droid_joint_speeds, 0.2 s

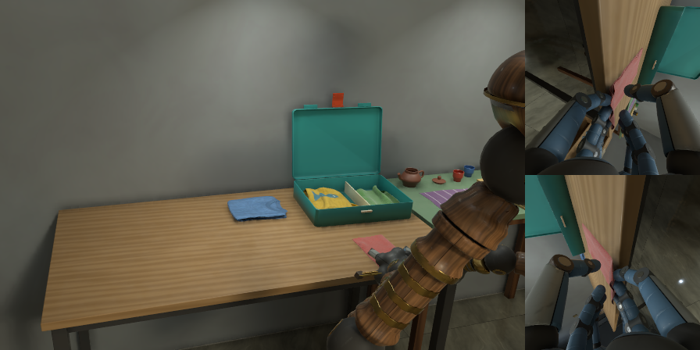R joints 73 32 -119 102 -11 -31 -78, 697 -43 22, 80 39 -46, -59 65 -47, 38, tips 0 -43 179, 14 0 179, 0 15 179, -33 0 179. L joints 73 32 -119 102 -11 -31 -77, 697 42 23, 80 -39 -46, 60 65 47, 38, tips 0 42 179, 15 0 179, 0 -15 179, -32 0 179. Torso joints 411. Base. Camera -509 854 872, 89 -28 -37, -29 -96 3

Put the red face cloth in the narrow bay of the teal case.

[0.03, -0.02, -0.03, -0.04, -0.04, 0.05, 0.02, 0.81, 0.000, 0.000, 0.000, 0.000, 0.000, 0.000, 0.000, 0.000, 0.000, 0.000, 0.000, 0.000, 0.03, -0.02, -0.03, -0.04, -0.04, 0.04, 0.01, 0.81, 0.000, 0.000, 0.000, 0.000, 0.000, 0.000, 0.000, 0.000, 0.000, 0.000, 0.000, 0.000, 0.000, 0.000, 0.000, 0.00]
